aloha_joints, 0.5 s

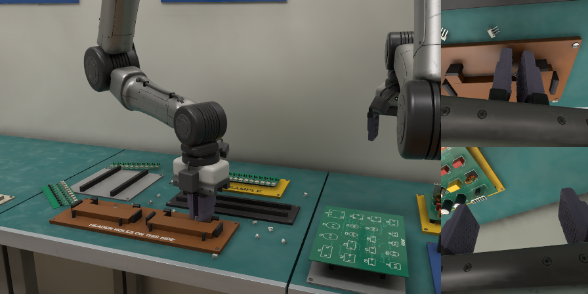R joints -31 4 -3 138 -1 -99 20, 215 -239 953, 13 -4 -99, 26 97 0, 94. L joints 23 28 -126 118 3 -83 -75, 0 110 829, 2 0 -100, -27 -96 -1, 10. Torso joints 540. Base. Camera -724 -172 1186, 91 31 -28, 32 -95 0
[0.397, 0.482, -2.191, 2.055, 0.046, -1.456, -1.305, 0.11, -0.544, 0.074, -0.050, 2.405, -0.010, -1.734, 0.345, 1.00, 0.540, 0.000, 0.000, 0.000]

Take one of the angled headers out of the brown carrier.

[0.141, 0.401, -2.166, 1.969, -0.546, -1.684, -1.316, 0.10, -0.545, 0.074, -0.050, 2.403, -0.010, -1.732, 0.345, 1.00, 0.541, 0.000, 0.000, 0.000]
